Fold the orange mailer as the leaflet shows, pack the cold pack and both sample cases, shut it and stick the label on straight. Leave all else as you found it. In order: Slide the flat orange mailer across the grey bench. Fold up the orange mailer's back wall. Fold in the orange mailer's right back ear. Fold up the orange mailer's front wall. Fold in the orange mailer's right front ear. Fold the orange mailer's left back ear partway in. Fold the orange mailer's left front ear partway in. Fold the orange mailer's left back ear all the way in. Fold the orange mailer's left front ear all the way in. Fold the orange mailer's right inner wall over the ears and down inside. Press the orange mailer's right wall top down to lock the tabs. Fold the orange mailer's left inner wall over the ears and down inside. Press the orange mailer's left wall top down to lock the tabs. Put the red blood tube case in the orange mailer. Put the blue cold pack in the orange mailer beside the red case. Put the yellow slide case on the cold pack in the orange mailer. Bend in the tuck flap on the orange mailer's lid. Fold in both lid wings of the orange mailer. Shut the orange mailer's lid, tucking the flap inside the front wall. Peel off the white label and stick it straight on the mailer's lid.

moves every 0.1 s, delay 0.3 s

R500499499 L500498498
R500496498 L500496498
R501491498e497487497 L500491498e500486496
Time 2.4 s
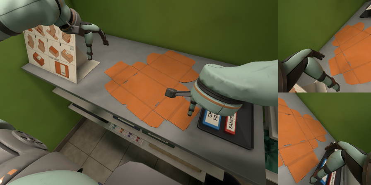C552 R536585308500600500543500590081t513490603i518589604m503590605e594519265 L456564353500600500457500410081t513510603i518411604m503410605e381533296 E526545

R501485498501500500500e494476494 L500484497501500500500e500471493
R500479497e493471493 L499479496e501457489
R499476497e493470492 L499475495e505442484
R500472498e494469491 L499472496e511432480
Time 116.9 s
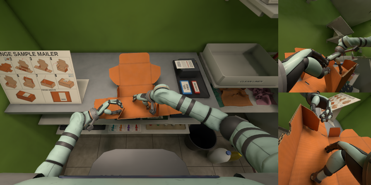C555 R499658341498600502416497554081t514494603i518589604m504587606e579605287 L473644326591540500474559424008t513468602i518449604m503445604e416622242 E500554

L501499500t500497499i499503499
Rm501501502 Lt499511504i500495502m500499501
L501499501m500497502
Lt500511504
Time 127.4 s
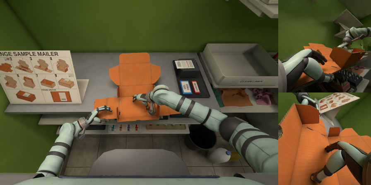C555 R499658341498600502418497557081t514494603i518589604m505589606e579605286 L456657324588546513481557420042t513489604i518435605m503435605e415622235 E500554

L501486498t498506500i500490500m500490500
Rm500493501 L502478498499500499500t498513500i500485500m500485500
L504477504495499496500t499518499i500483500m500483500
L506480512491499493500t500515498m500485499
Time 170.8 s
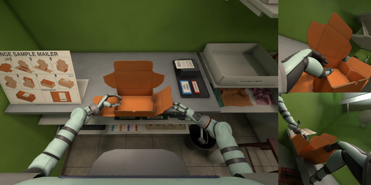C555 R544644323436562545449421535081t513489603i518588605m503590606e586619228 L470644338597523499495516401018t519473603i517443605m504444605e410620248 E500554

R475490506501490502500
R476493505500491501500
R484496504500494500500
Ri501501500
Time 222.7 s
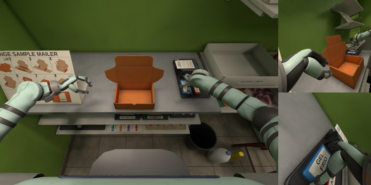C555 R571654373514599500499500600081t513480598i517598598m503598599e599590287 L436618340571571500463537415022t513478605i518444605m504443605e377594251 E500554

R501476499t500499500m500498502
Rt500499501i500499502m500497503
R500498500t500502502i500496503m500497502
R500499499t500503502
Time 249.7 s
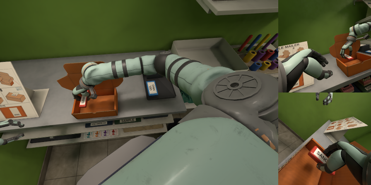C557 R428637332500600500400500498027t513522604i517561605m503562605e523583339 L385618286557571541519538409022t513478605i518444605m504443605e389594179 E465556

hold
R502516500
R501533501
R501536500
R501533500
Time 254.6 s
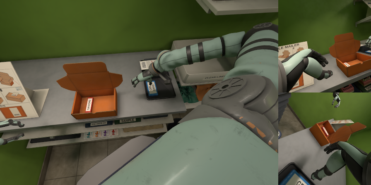C557 R504634354497598518401499487074t513496604i517582605m503582605e588553334 L385618286557571541519538409022t513478605i518444605m504443605e389594179 E465556

R506514502
hold
R500499499
hold
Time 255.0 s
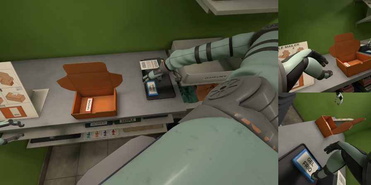C557 R517640362497598520401500486074t513496604i517582605m503582605e592554331 L385618286557571541519538409022t513478605i518444605m504443605e389594179 E465556

R500500499
R501511499
R502522499500501500500
R503524500
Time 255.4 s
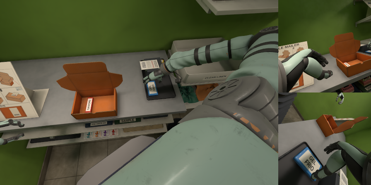C557 R517642363497598520401500486074t513496604i517582605m503582605e592555331 L385618286557571541519537409022t513478605i518444605m504443605e389594179 E465556

R502521500501501500500
R501516500
R501510499t500504500i500497500m500496500
R503504499t500506500i500494500m500494500
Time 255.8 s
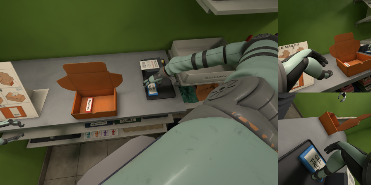C557 R517649363497598520401500486074t513496604i517582605m503582605e590561331 L385618286557571541519537409022t513478605i518444605m504443605e389594179 E465556

R505500499t500503500i500498500m500499500
R507499500t500510501i500492501m500496501
R508499501t501518500i500485501m500494500
R508499501t501521499i500481501m500492500
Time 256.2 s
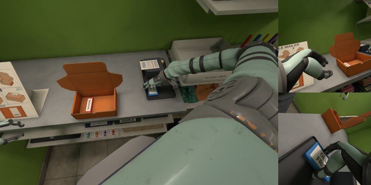C557 R518655363497598521401500487068t513499604i517581605m503580605e590566330 L385618286557571541519537409022t513478605i518444605m504443605e389594179 E465556

R509499500t500514499i500481502
R508501500t499489499i500491501m500499500
R507503500t499500499i500493501
R506504500t500511498i500487502m501495500
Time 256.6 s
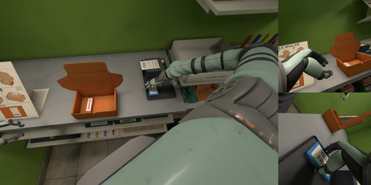C557 R520655363497598521401500487057t514511605i517584604m503577605e592566329 L385618286558571541519537409022t513478605i518444605m504443605e390594179 E465556

Rt501524496i500480502m501493499
R504502501t501524495i500477502m500492499
Rm500489499
Rt500516496i501477502m500484499
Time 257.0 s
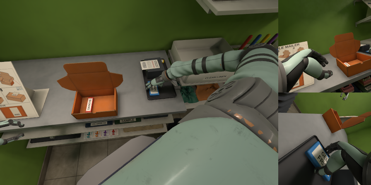C556 R521656363496598521401499487059t513511604i517587604m503578605e592567329 L385618286557571541519538409022t513478605i518444605m504443605e389594180 E465556

Rt499514497
Rm501483499
R506501501t499515497
R506497501
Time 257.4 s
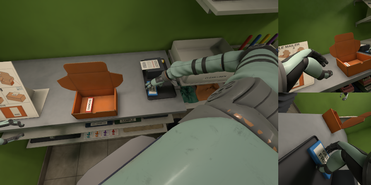C556 R521656363496598521401499487053t514518604i517585604m503582605e592567328 L385618286558570541519538409022t513478605i518444605m504443605e390594180 E465556

R506491501
R505482500
R503474499t500520495i499486501m501487499
R501468499
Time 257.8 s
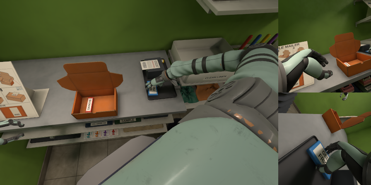C556 R521655363496598521401499487054t514517604i517584604m503581605e592566328 L385618286558571541519537409022t513478605i518444605m504443605e390594180 E465556

R500466499t501524495i499490501m501491500
R499478499
hold
Rt501522495i499488500m500489499
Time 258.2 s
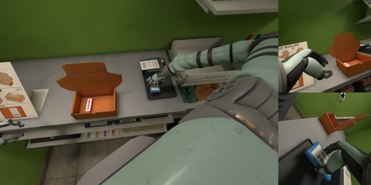C557 R521644363497598521401500487053t513513605i518578606m503577605e593558328 L385618286557571541519537409022t513478605i518444605m504443605e389594179 E465556

hold
R499496497e497495503
R487486488500501500500e496486505
R475477478
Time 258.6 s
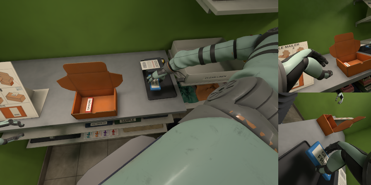C557 R522641363497598521401500487053t513514605i517579606m503578606e595554328 L385618286557571541519537409022t513478605i518444605m504443605e389594179 E465556

R469476473500501500500
R467479472
R465485471499501500500
R464490471
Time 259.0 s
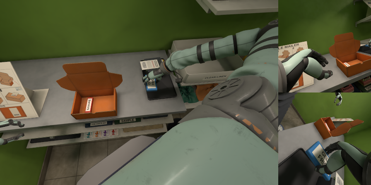C557 R514634357498598521401500488053t513513605i517579605m503578606e592549330 L385618286557571541519537409022t513478605i518444605m504443605e389594179 E465556

R463494472
R461496474500500501500
R460497478
R458498482
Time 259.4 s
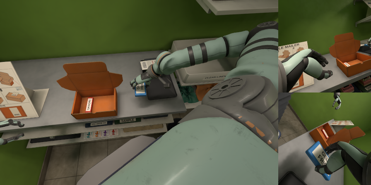C557 R498629345499598521401501489053t513513605i517579605m503578606e589553333 L385618286557571541519537409022t513478605i518444605m504443605e389594179 E465556

R456499488
R455500492
R454501495
R454501496
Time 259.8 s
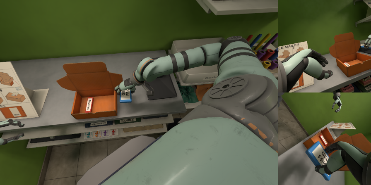C557 R480629336498598521401500489053t513513605i517579605m503578606e577567339 L385618286557571541519537409022t513478605i518444605m504443605e389594179 E465556

R454501497
R456503497
R467513499
R480521501
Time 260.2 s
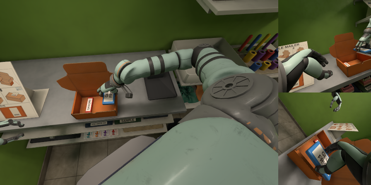C557 R459630334498598520401500489053t513513605i517579605m503578606e557577342 L385618286557571541519537409022t513478605i518444605m504443605e389593179 E465556

R491515501
hold
hold
hold
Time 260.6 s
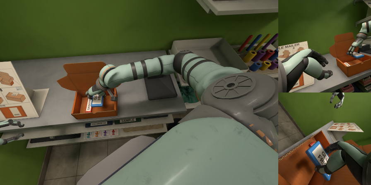C557 R446636334498598520401501489053t513514605i517579605m503578606e542583341 L385618286557571541519537409022t513478605i518444605m504443605e390593179 E465556

hold
hold
R502516500
R503532501
R504536501
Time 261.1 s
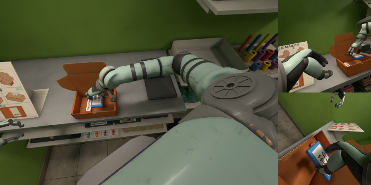C557 R445637334498598521401500489053t513513605i517579605m503578606e541584341 L385618286557571541519538409022t513478605i518444605m504443605e389594179 E465556

R504532500500499500500
R502523499
R501514500t501516497i499492501m501491500
R501506500t500506499i500497500m500497500
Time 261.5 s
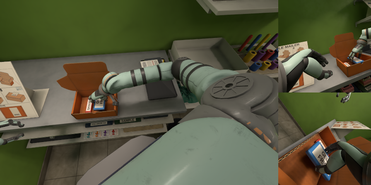C557 R446647335498598520401500489053t513514605i517579605m503578606e541590338 L385618286557571541519538409022t513478605i518444605m504443605e390594179 E465556

Rt500499500i500501500m500501500
Rt500499500i500501500m500502500
R501501500500500500500t500499500i500502500m500502500
Rt500498500i500502500m500502500
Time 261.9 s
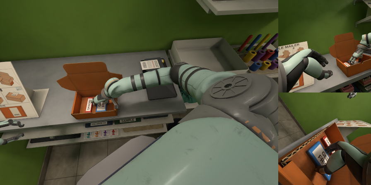C556 R446656335498598520401500488053t513513605i517579605m503578606e540593336 L385618286557571541519538409022t513478605i518444605m504443605e389594179 E465556

Rt500493500i500505500m500505500
R502498499t500484500i501505500m500506500
Rt500483499i501502500m501503500
Rt500492499i501499500m501500499
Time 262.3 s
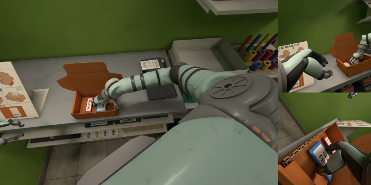C557 R446657335498598520401500488057t513511604i517581605m503580605e540593335 L385618286557571541519537409022t513478605i518444605m504443605e389594179 E465556

Rt500499500i500497501m500497500
Rt500503500i500496500m500496500
Ri500496500
hold
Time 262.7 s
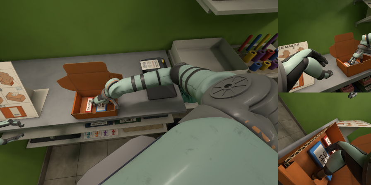C557 R446657335498598521401500488077t512495604i518585605m503585605e541593335 L385618286557571541519538409022t513478605i518444605m504443605e389594179 E465556

Rm500499500
hold
hold
hold
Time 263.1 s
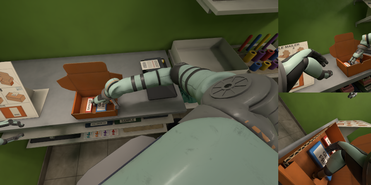C557 R446657335498598521401500488070t513498604i518581605m503581605e541593335 L385618286557571541519538409022t513478605i518444605m504443605e389594179 E465556

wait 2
R501486500
R501472500
R502461499
R504455500500501500500t500504500i500497500m500497500
R512463500500506501500t500510500i500492500m500492500
R522474499499511501500t500506500i500488500m500488500
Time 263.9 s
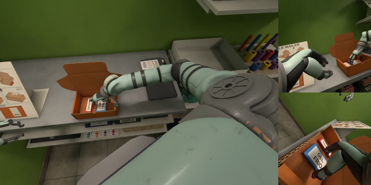C557 R447649335498598521401500488070t513498604i518581605m503581605e541591337 L385618286557571541519538409022t513478605i518444605m504443605e389594179 E465556

R530483499498515501500t500506500i500495500m500495500
R535490500498517502500t500505500i500495500m500495500
R537492500498518502500t500507500m500499500
R537492499498518501500t500502500i500498500m500498500
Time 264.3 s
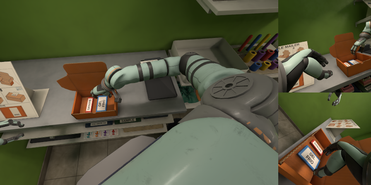C557 R453634335499598520400499500054t513505604i518572605m503572605e548585340 L385618286558571541519538409022t513478605i518444605m504443605e390594179 E465556

R536493500498518501500t500506500i500496500m500497500
R535493501499518501500t500499500i500499500m500499500
R535493503499518501500
R535493507498518502500i500501500
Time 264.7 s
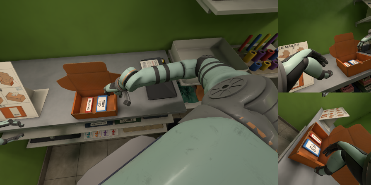C557 R467631335501598517403497524046t513511604i518569605m503570605e562585337 L385618286557571541519538409022t513478605i518444605m504443605e389594179 E465556

R534495514498517502500i500501500
R532497522499517501500
R530498531499517501500
R529499537498517501500
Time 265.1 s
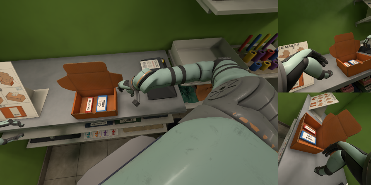C557 R484628337502599513415495553046t513510604i518568605m503569605e575583333 L385618286557571541519538409022t513478605i518444605m504443605e389594179 E465556

R529500540498517501500
R528500542499517501500
R528499542499517501500e509483500
R528499542499517501500
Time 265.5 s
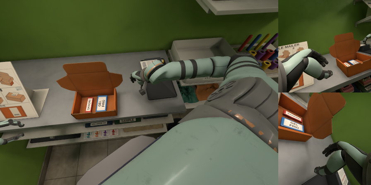C557 R497628352503599510432495573046t512510604i518568605m503569605e585576330 L385618286557571541519538409022t513478605i518444605m504443605e389594179 E465556

R528499543499517502500
R528500543499517502500
R528499542499516501500
R528499542499516501500
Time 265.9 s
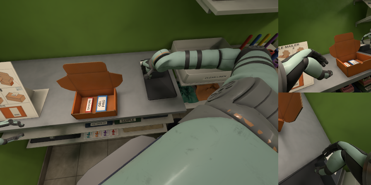C557 R509629371504600506453496588046t512510604i518568605m503569605e589569329 L385618286557571541519537409022t513478605i518444605m504443605e389594179 E465556

R528499542499517501500
R528500542499517501500
R528500542499517501500
R527500541499516501500
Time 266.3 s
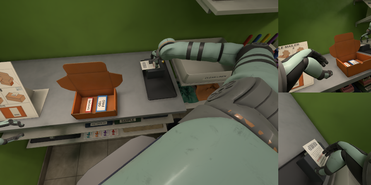C557 R522629390502600503477498597046t512510604i518568605m503569605e589567330 L385618286557571541519537409022t513478605i518444605m504443605e389594179 E465556

R522502539500513501500
R516507536500509500500
R510511532
R505513527501501500500
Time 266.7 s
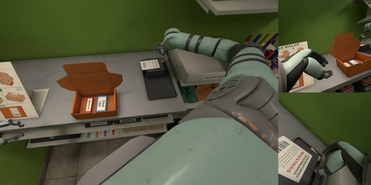C557 R534630409500600500502500600046t512510604i518568605m503569605e585569333 L385618286557571541519537409022t513478605i518444605m504443605e389594179 E465556

R502508515
hold
hold
hold
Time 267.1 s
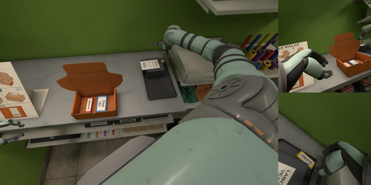C557 R538635423499600499509501600046t512510604i518568605m503569605e575573337 L385618286557571541519537409022t513478605i518444605m504443605e389594179 E465556

R499499499
hold
R499503501500498502500
R498509503500496507500
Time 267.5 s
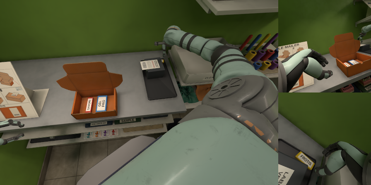C557 R538635423500600500508500600046t512510604i518568605m503569605e574574338 L385618286557571541519538409022t513478605i518444605m504443605e389594179 E465556

R499517503501496508500
R500525501
R500529499501499501500
R500529499
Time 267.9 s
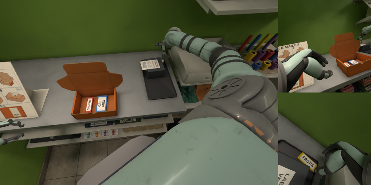C557 R537639424493600500504501600046t512510604i518568605m503569605e573575337 L385618286557571541519537409022t513478605i518444605m504443605e389594179 E465556

R500524499
R500516499
R500508498t500505500i500495500m500495500
R501502497
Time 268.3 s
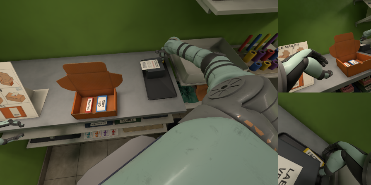C557 R537652425491600500503500600046t512510604i518568605m503569605e567582337 L385618286557571541519537409022t513478605i518444605m504443605e389594179 E465556

R501502495t500505500i500495500
R501500496t500502500i500498500m500500499
R500500496t501507499i500493499m500498499
R500498496t501514497i500490498m500495499
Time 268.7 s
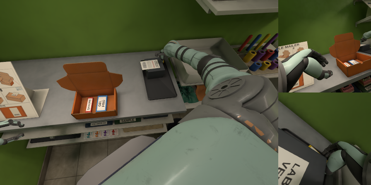C556 R537655425491600501503499600039t513514604i518566605m503565605e565584337 L385618286557571541519538409022t513478605i518444605m504443605e389594179 E465556

R501499496t501518496i500487497m500493499
R501501497t499496501i500503501m500500501
R500502498t500493502
Rt500492502i500504501
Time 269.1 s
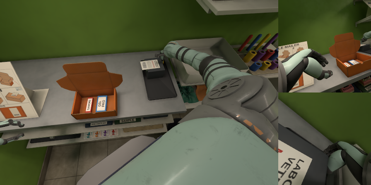C557 R537656423491600501503500600027t513521603i518560605m503562604e567584336 L385618286557571541519537409022t513478605i518444605m504443605e389594179 E465556

Rt500496500i500502500
Rt500504500i500496500m500498500
Rt500508499i500490499m500492500
Rt500512500i500489500m500490500
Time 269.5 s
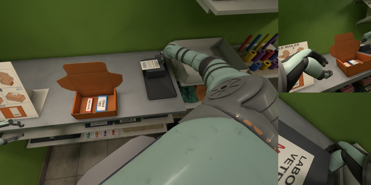C557 R537657423491600501503500600035t513515605i518563606m503562605e566585336 L385618286557571541519538409022t513478605i518444605m504443605e389594179 E465556

Rt500505499i500497499m500498499
Rt501512497i499495498m500499499
Rt502519494i499490496m500497498
Rt502519494m500495498
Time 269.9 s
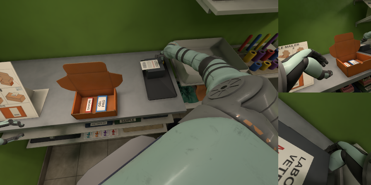C557 R537656423491600501503499600026t512519605i518558606m503558606e566585336 L385618286557571541519537409022t513478605i518444605m504443605e389594179 E465556

Rt502519494i500486496m500493498
Rt502518495
hold
R501498499
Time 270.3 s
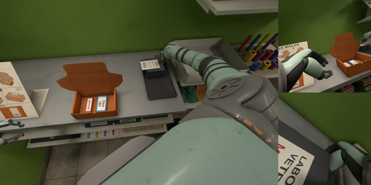C557 R537657423491600501503500600025t513521604i517559605m503559605e566585336 L385618286557571541519537409022t513478605i518444605m504443605e389594179 E465556

R501492499
R500484499
R500471500e513485503
R500460500
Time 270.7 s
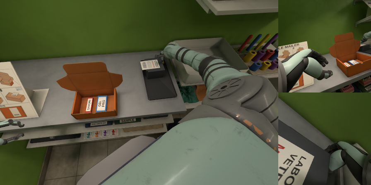C557 R537656423491600501503500600025t513521604i518558605m503558605e566585336 L385618286557571541519537409022t513478605i518444605m504443605e389594179 E465556

R500454500
R500455500
R500472500
R500490500
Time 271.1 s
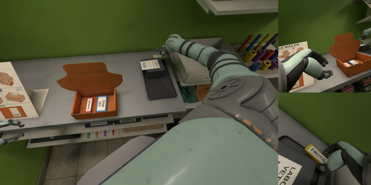C557 R537643423492600501503499600025t513521604i518558605m503558605e572579336 L385618286557571541519537409022t513478605i518444605m504443605e389594179 E465556

hold
R500499499
R500498495
R497492477
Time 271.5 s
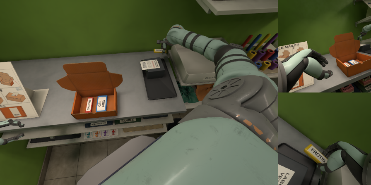C557 R537633424491600501503500600025t513521604i518558605m503558605e576573337 L385618286557571541519537409022t513478605i518444605m504443605e389594179 E465556

R493487458
R489487450
R485490449499499500500
R481494451499498500500
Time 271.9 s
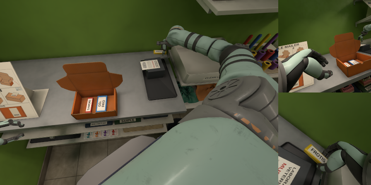C557 R536632417492600501503499600025t513521604i518558605m503558605e580572335 L385618286557571541519537409022t513478605i518444605m504443605e389594179 E465556

R477497453499498501500
R475498453499497500500
R475498453499497500500e502501498
R475499452499497500500
